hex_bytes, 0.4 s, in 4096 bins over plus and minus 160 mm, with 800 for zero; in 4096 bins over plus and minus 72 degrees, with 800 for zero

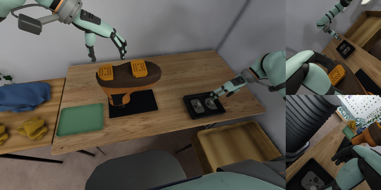R 376 451 294, 0 100 0, -98 0 -19, 65, tips 13 0 105, 18 78 106, 3 79 106. L -94 221 276, 0 100 1, -98 1 -19, 69, tips 12 2 105, 17 -79 106, 4 -80 106. Base. Head -12 50. Camera 620, 2 84 55, 100 -2 0

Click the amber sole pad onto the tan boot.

8058017FE8008008002EF80080080080080080080080080082C8567DB8008037FE270800800800800800800800800800800800800800800
